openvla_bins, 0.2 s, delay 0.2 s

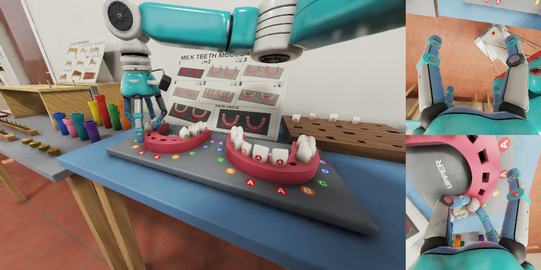R -143 -24 351, 1 92 40, -99 7 -14, 20, tips 0 -18 123, 76 0 122, 0 15 123, -75 0 122. L -229 -161 83, 0 92 39, 88 -19 44, 126, tips 0 73 123, 73 0 123, 0 -73 123, -73 0 123. Base. Head -29 23. Camera 975, 0 -92 -39

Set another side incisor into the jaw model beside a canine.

133 117 122 128 123 126 65 128 128 128 133 128 125 128 128 128 126 128 126 128 128 128 128 128 128 255 128 128 128 128 128 128 128 128 128 128 128 128 128 128 128 128 128
